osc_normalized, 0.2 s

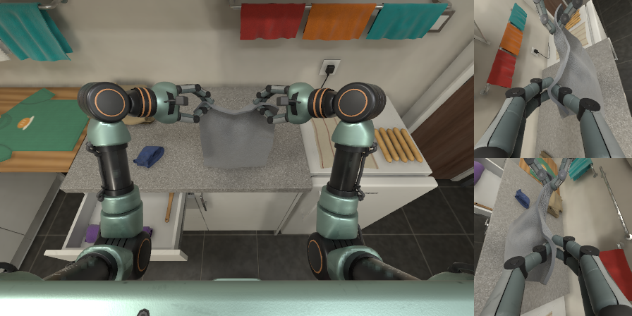R 548 -64 529, 54 68 -50, 68 0 73, 0, tips 0 -8 147, 12 6 148, -12 6 147. L 548 81 530, 53 -68 -50, -68 0 -73, 0, tips 0 6 147, 12 -7 148, -12 -8 147. Base. Head 0 56. Camera 125 0 911, 56 0 -83, 0 -100 0

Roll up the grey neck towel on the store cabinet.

[-0.025, 0.001, 0.119, 0.022, -0.022, 0.021, 1.00, 0.000, 0.000, 0.000, 0.000, 0.000, 0.000, 0.000, 0.000, 0.000, -0.024, -0.001, 0.120, -0.022, -0.022, -0.021, 1.00, 0.000, 0.000, 0.000, 0.000, 0.000, 0.000, 0.000, 0.000, 0.000, 0.000, 0.000, 0.000, 0.000, 0.000]
